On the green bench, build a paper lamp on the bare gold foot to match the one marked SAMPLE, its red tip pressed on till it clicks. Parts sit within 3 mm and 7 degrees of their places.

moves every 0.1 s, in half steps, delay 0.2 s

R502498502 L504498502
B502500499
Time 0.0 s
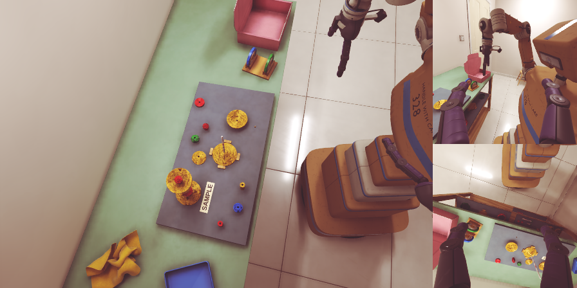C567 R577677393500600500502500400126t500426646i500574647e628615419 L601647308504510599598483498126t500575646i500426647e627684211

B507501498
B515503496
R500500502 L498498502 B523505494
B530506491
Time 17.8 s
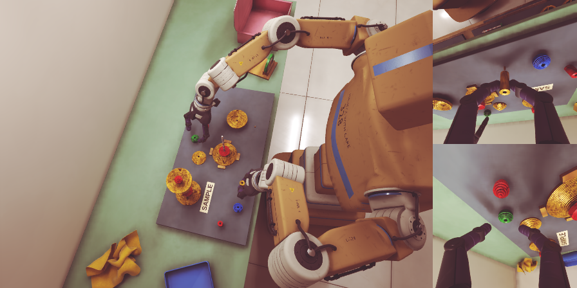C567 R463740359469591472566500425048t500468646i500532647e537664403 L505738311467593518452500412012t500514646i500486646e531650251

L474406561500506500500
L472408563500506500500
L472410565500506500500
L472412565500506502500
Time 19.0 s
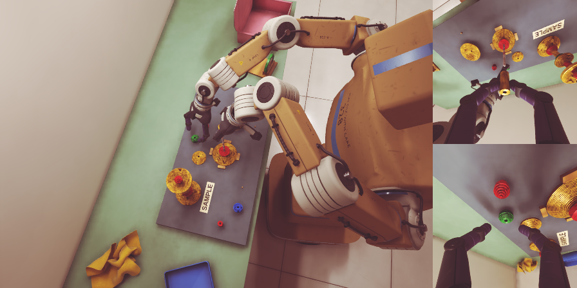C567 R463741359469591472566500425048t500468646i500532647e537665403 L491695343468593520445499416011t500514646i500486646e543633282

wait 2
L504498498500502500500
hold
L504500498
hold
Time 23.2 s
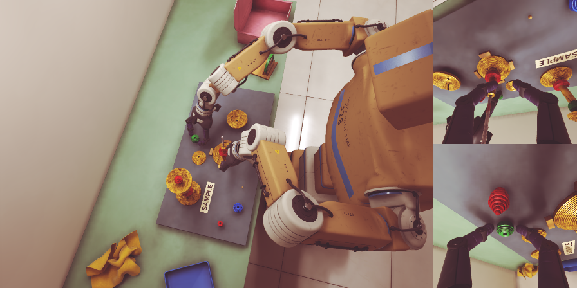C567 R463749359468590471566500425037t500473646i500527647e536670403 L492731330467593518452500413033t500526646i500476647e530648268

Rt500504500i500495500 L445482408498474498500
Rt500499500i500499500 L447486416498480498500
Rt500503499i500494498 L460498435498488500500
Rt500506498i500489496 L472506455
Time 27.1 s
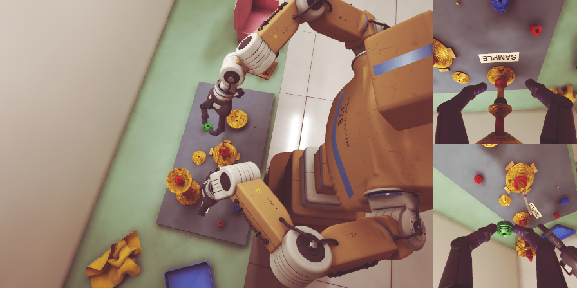C567 R482703348463590477554500416026t500478645i500521646e548641403 L474728299466593509475500403065t500543645i500462640e531649252

R530496487 Lt500497497i500499500
R514500496 Lt500494497i500502500
R506498500500500500500 Lt500493497i500505499
Lt500493499i500509498
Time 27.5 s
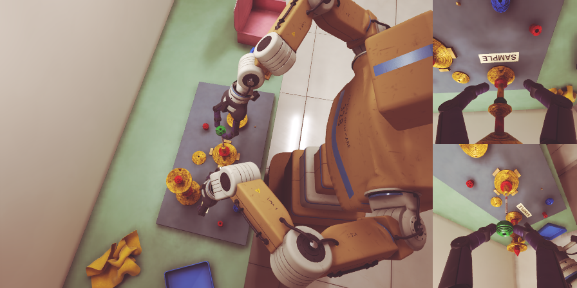C567 R491699343464590477552500415026t500478645i500521646e551636402 L474728299466593509475500403058t500540643i500465639e531649252

Lt500501497i500496500
R504506502
R504520500 Lt500505498
R504528500 Li500496501
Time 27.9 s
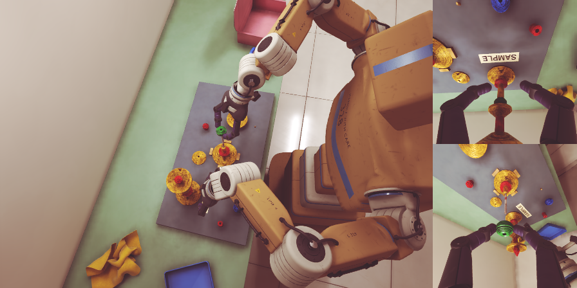C567 R491700343464590478552500415026t500478645i500521646e551636402 L474728299466593509475500403055t500537639i500465638e531649252

R504526500
R504520500
R504518502
R502520502
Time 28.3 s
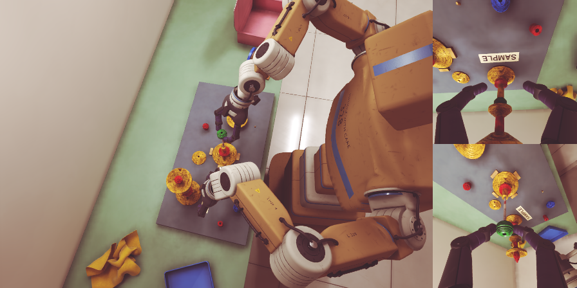C567 R491705342464590477552500415026t500478645i500521646e549638403 L474728299466593509475500403061t500539639i500462639e531649252

R502522502
R502534502
R504552502
R504564502
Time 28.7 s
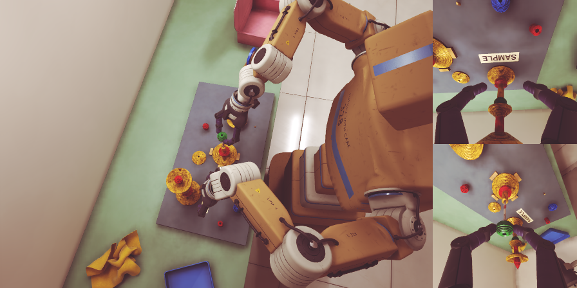C567 R491711342464590478552500415026t500478645i500521646e547641404 L474728299466593509475500403061t500539639i500461639e531649252

R504568502
R502558502e484528497
R504540502e490520496
R504520502
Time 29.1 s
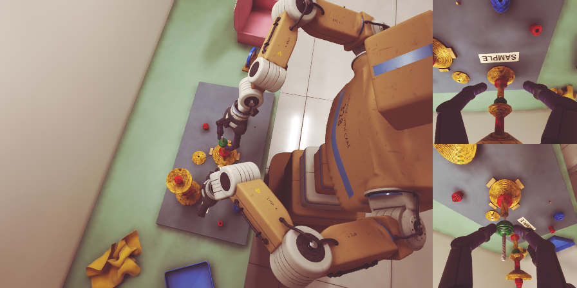C567 R491724342464590478552500415026t500478645i500521646e544647405 L474728299466593509475500403061t500539639i500461639e531649252

R504508502
hold
hold
hold
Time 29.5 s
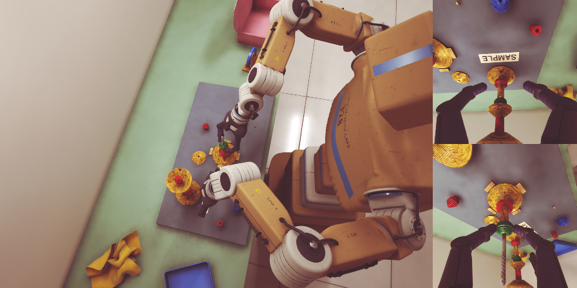C567 R491728342464590477552500415026t500478645i500521646e542649405 L474728299466593509475500403061t500539639i500461639e531649252

R504496502i500490497 L503494522
R508496504t500504499i500495499 L504488544500502500500
R518494513t500499500i500501500 L510468564500504500500
R529492523500502500500 L515448576500506500500e506472566
R538498549502508498500t500497500i500503500 L517434581500508500500
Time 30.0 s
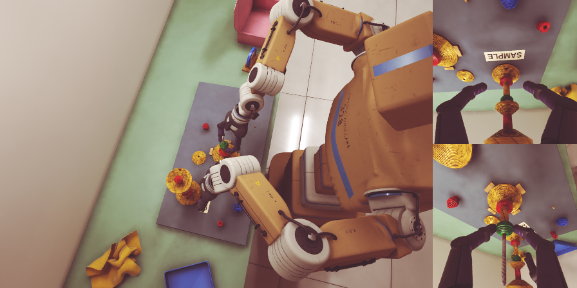C567 R493728343463590477552500415027t500478646i500522646e543649406 L474725307466594509474500404061t500539639i500461639e531648258

R541506573502516496500t500495500i500505500 L515434586500508498500
R535518591502522492500t500483500i500517500 L505452584500508498500
R527526599504526490500t500473500i500528500 L491472582500508498500
R522532601506528490500t500473500i500528500e508508560 L475512573498508498500
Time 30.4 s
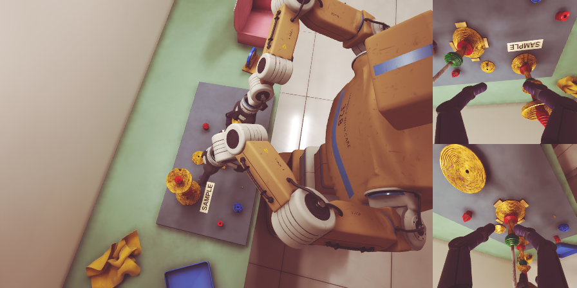C567 R499728354463591481546500411035t500473646i500525646e544647414 L477714322467594511469500405061t500539639i500461639e533643270

R517536591504524492500e508512552 L466548561500510500500
R512536568504514496500 L466576545500510500500
R509530540 L469588529500506500500
R505516518 L477596517500504502500
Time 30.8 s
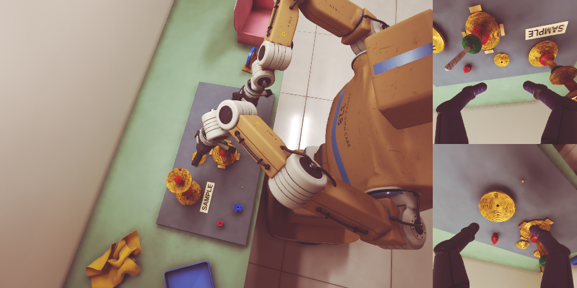C567 R503736374466593489529499404092t500445646i500554647e545649427 L471719336470595512463500407061t500539639i500461639e534648288

R502504504 L486592508502504502500
L494576502
L500550496
L502524496500500502500
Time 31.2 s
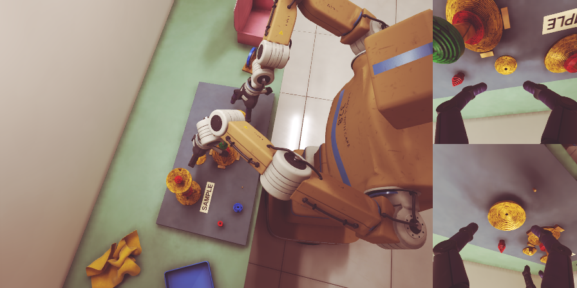C567 R504739378466594490529500404095t500444646i500555646e546652431 L466740341471595513460500408061t500539639i500461639e530664296

L504508496
hold
hold
hold
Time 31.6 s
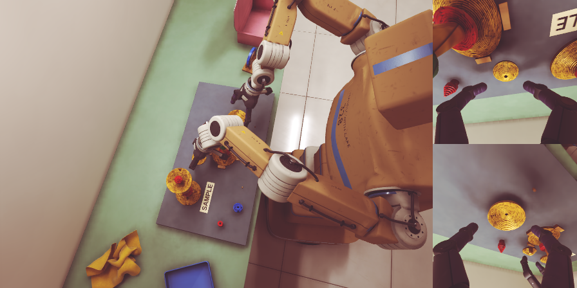C567 R504739378466594490529500404095t500444646i500555646e546652431 L466743341470595513460500409061t500539639i500461639e529666295

hold
L504498496
R502498496 L504498494
L504498494
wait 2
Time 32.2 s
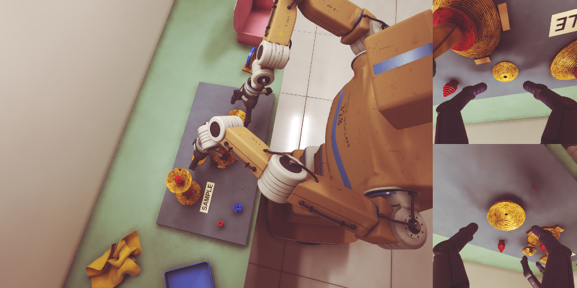C567 R504739378466594490529500404095t500444646i500555646e545652431 L466743340470595513460500408061t500539639i500461639e529666295

L504518496
L504538494
L504542494
R500496498 L504530496t500498498i500504495
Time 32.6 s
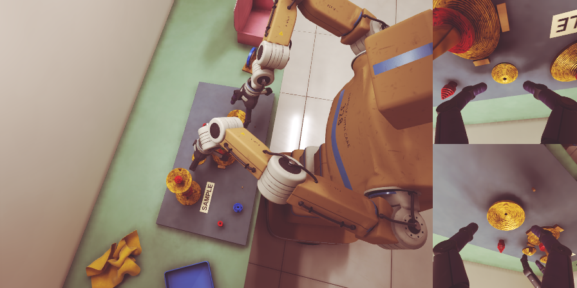C567 R504739378466594490529500404095t500444646i500555646e545652430 L466746340470595513460500409061t500539639i500461639e529666295

L504516498t500497498i500502500
L502508498t500495499i500506500
L502508500t500492498i500509499
L502510498t500491498i500513497
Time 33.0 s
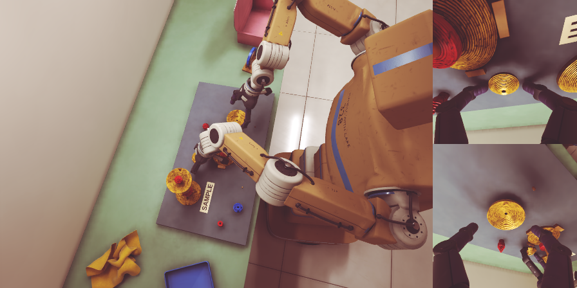C567 R503739378466594490529500404095t500444646i500555646e545652430 L466752340470594513460500408056t500537637i500464638e528671295

L502510498
L502508498t500498499i500504499
Lt500501500i500499500
hold
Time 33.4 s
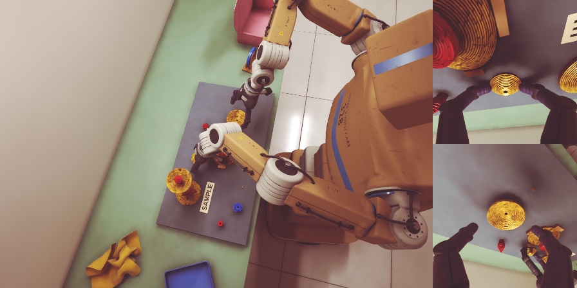C567 R503739378466594490529500404095t500444646i500555646e545652430 L465752340470594513460500408045t500532635i500470636e528672295

Lt500499500i500501499
Lt500498498i500502498
hold
hold
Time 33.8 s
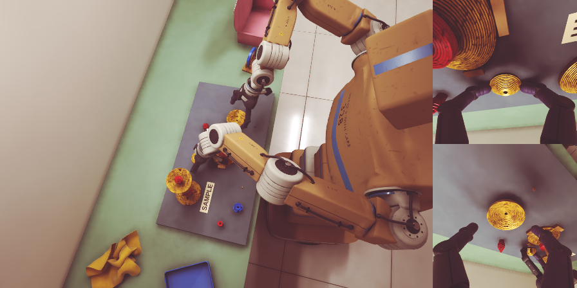C567 R503739378466594490529500404095t500444646i500555646e545652430 L465753340470595513460500408046t500533633i500469634e528672295

L506486500
L506464500t500497498i500503499
L506436498500502500500
L508414498500506500500t500498499i500503499
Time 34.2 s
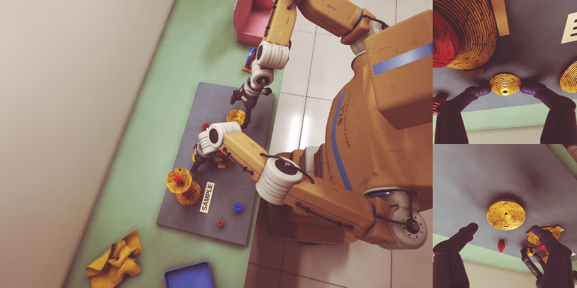C567 R503739378466594490529500404095t500444646i500555646e545652430 L465750340470595513460500408043t500531632i500471633e528670295

L514398498500508500500t500499499i500507498
L518398497500510500500t500493500
L514434498i500506499
Lt500495500i500505500
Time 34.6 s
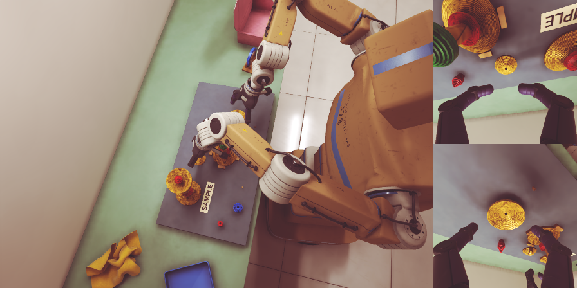C567 R503739378466594490529500404095t500444646i500555646e545652430 L467731340470594515455500411035t500528630i500477631e530658293

Lt500498500i500505500
Lt500498500i500505500
Lt500497500i500505500
Lt500496500i500505500
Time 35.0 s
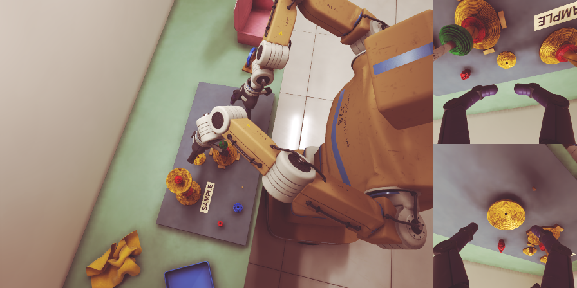C567 R503739378466594490529500404095t500444646i500555646e545652430 L468728340471595515454500411023t500522630i500482631e531657294

Lt500496500i500505500
Lt500496500i500505500
Lt500496500i500505500
Lt500496499i500505500
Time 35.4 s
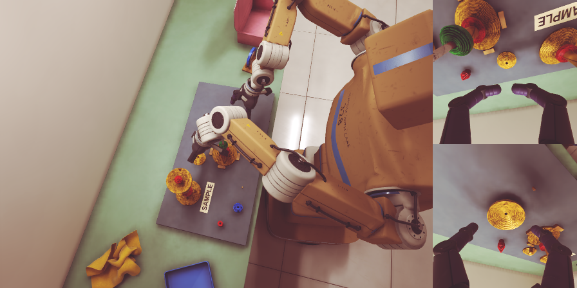C567 R503739378466594490529500404095t500444646i500555646e545652430 L468728340471595515454500411014t500518631i500487631e531657294

Lt500496500i500505500
Lt500495500i500505500
Lt500496500
L502506496t500511500i500484500
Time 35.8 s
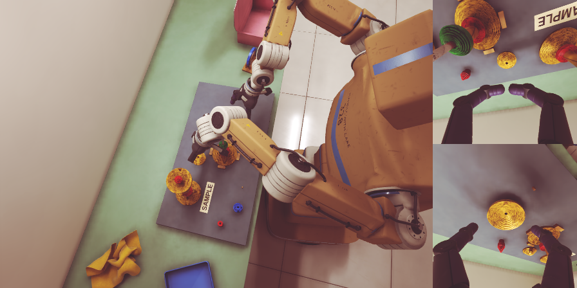C567 R503739378466594490529500404095t500444646i500555646e545652430 L468728340471595515454500411002t500513630i500494631e531657294

L500522496500498502500t500522501i500472503
L498542494502494502500t500523506i500469508
L496558492502490504500t500516507
L496558492502490504500
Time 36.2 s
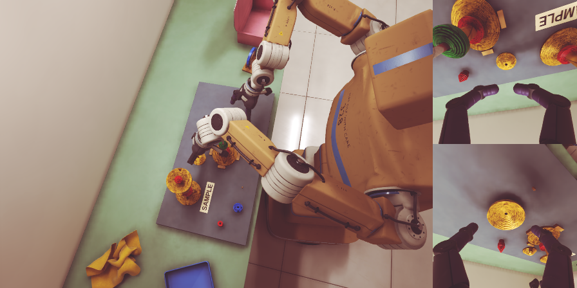C567 R503739378466594490529500404095t500444646i500555646e545652430 L467732340470594515455500411032t500526631i500477633e531658294

L500546494
L502528496t500501501
hold
hold
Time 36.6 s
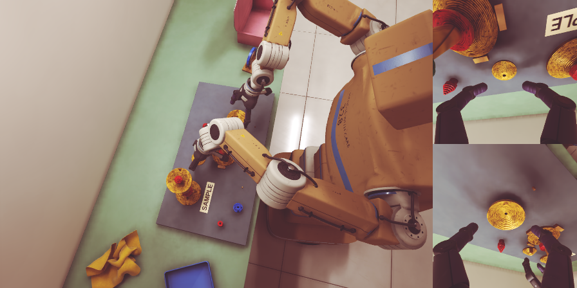C567 R503739378466594490529500404095t500444646i500555646e545652430 L466743339468594514460500409059t500538638i500462639e528665292

Lt500501500
hold
L504508498
L504528500
L504538500
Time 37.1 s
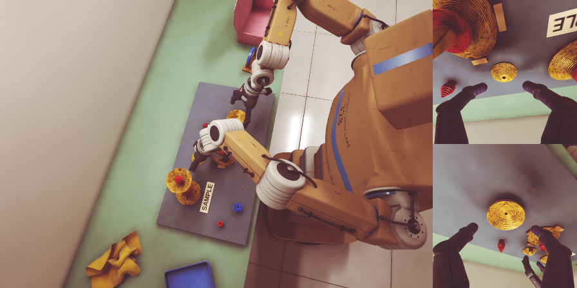C567 R503739378466594490529500404095t500444646i500555646e545652430 L466744339468594514460500409060t500539638i500462639e527666292

L502536498500498502500
L502524498t500497496i500503496
L502514498t500497499i500504499
L502508500t500494499i500509499
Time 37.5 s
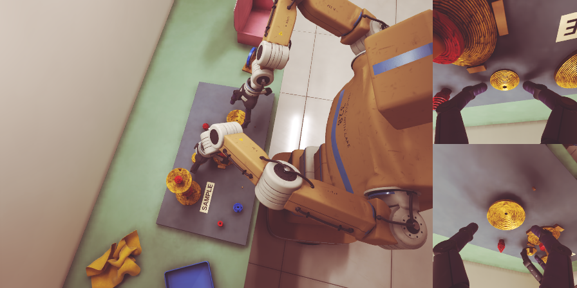C567 R503739378466594490529500404095t500444646i500555646e545652430 L466751339467594514460500408060t500539638i500462639e527671292

L502508500t500491499i500512498
L502510500i500512497
L502512500
Lt500499499i500501499
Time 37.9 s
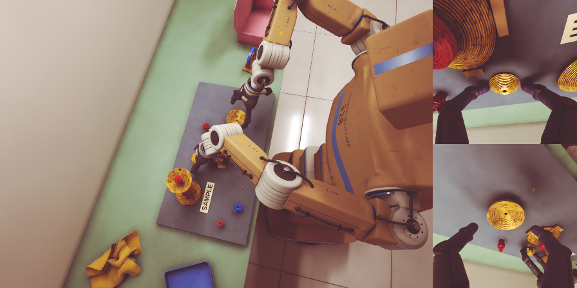C567 R503739378466594490529500404095t500444646i500555646e545652430 L465752339467593513461499408045t500533635i500471636e527672293

Lt500500501i500499500
Lt500499500
Lt500498500i500500499
Lt500497498i500501498
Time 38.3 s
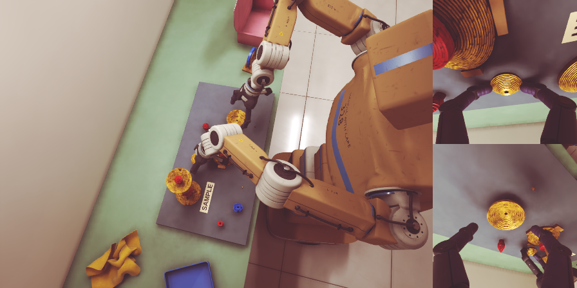C567 R503739378466594490529500404095t500444646i500555646e545652430 L465753339467593513461499408045t500533634i500471634e527672293

hold
hold
L508502500
L508500500t500494497i500505497
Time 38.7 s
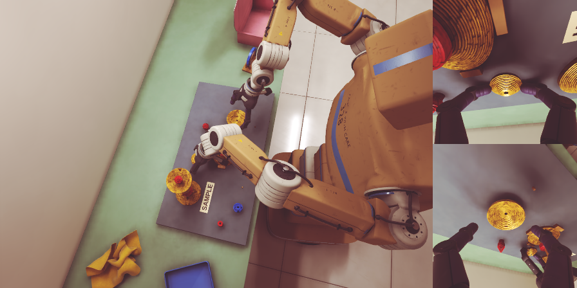C567 R503739378466594490529500404095t500444646i500555646e545652430 L465753339467593513461499408046t500533632i500471632e527672293

L506498500
L504496500
L504494498
L504492498t500494498i500507498
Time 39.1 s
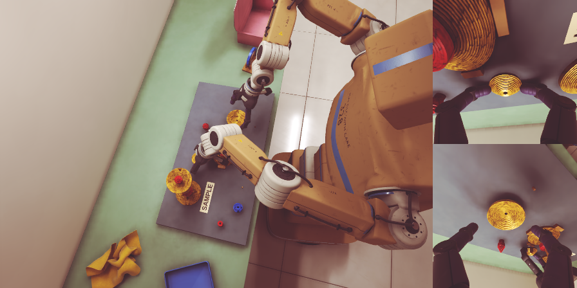C567 R503739378466594490529500404095t500444646i500555646e545652430 L465753340467593514460500408045t500532631i500470631e527672293

L504488498
L504484498t500493498i500509497
L504474498
L504460496500502500500t500493497i500511496
